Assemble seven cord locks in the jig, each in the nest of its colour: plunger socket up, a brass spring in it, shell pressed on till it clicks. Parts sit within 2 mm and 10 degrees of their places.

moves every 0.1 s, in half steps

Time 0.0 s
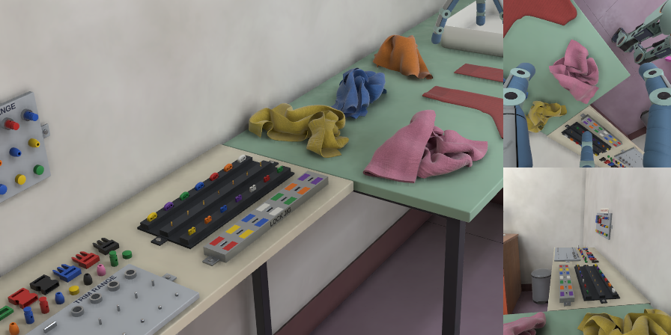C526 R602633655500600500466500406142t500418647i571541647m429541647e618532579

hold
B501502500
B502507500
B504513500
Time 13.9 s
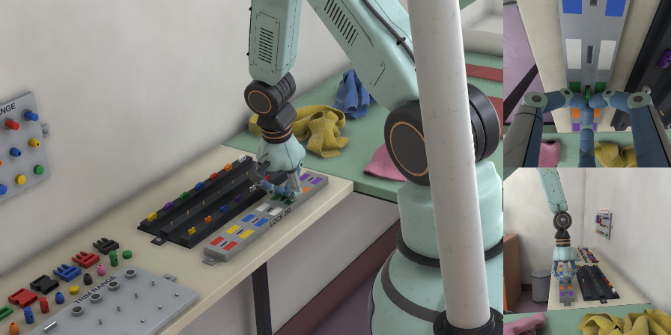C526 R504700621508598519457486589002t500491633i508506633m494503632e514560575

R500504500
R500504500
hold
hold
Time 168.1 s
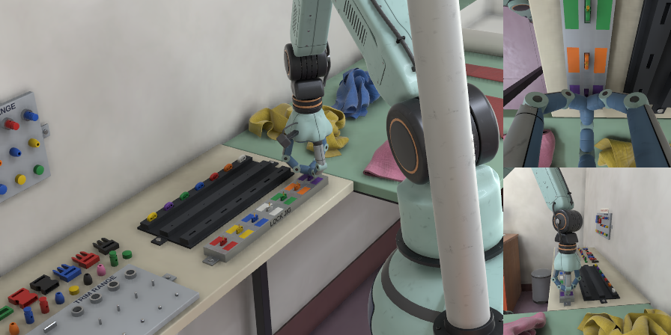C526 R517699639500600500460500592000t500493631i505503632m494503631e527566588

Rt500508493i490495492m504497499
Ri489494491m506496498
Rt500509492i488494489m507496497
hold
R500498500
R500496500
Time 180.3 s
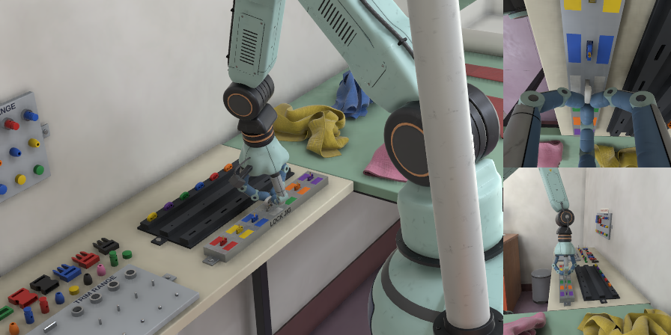C526 R497697612512598517457490589005t500488632i510507633m494503632e510558569

hold
hold
hold
hold
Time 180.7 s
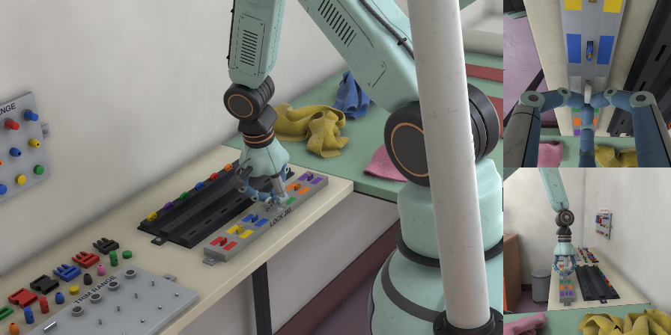C526 R497698612512598517457490589005t500488632i510507633m494503632e510558569

hold
Ri499499500
Rt500500499i499500500
Rt500498500i502501500m498501500
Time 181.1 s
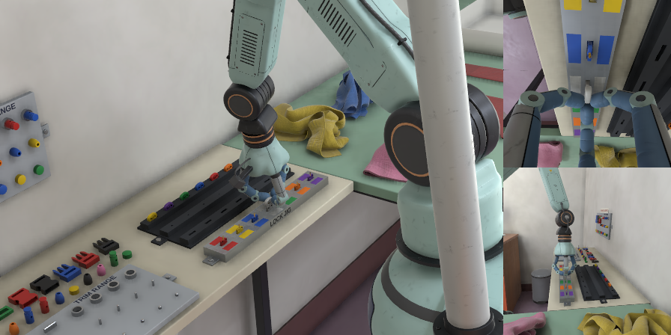C526 R497698612512598517457490589005t500488632i510507633m494503632e510558569

Rt500495500i504502500m496502500
hold
Rt500498500i502501500m494503500
Rm495503501
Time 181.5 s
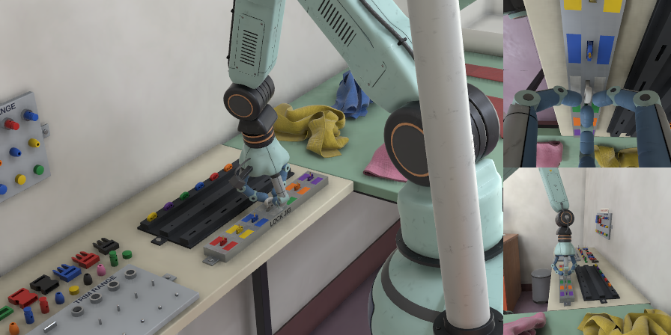C526 R497698612512598517457490589014t500484632i514508633m489506632e510558569

hold
hold
hold
R500498500
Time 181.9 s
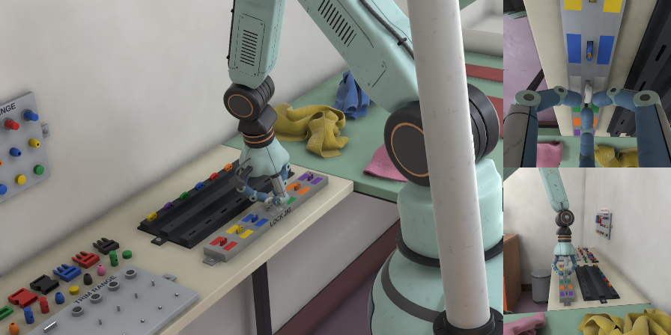C526 R497698612512598517457490589016t500484632i514508633m486508632e510558569

R500492500
R500488500496500501500
R499486498491502505500
R496488495487502511500
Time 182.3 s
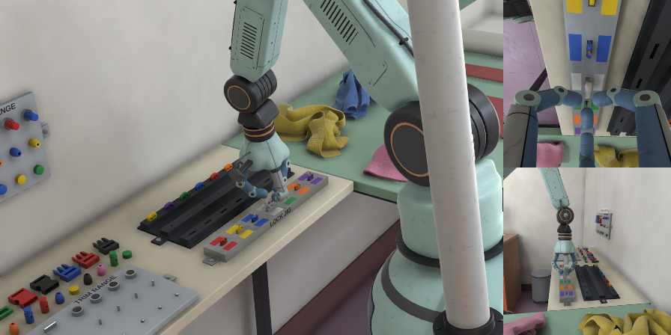C526 R497695612509599513457492590016t500484632i514508633m486508632e511557568

R495492489481504514500
R493496490481504514500
R494498494485502511500
R494500495490502507500
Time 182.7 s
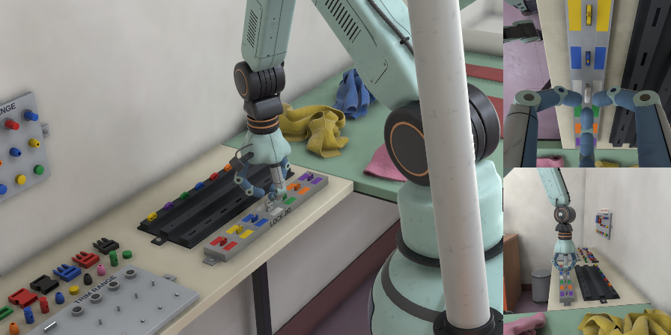C526 R495694610500600501460500592016t500484632i514508633m486508632e515556570

hold
R500500500500500500500
hold
hold
Rt500496500i504502500m496502500
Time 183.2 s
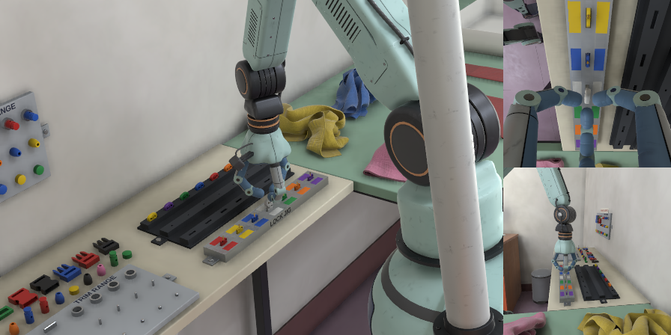C526 R495694609500600500460500592016t500484632i514508633m486508632e515556571

R503500501
R505500503503500497500i503501500m497502500
R506500505507498496500
R506500505510498493500
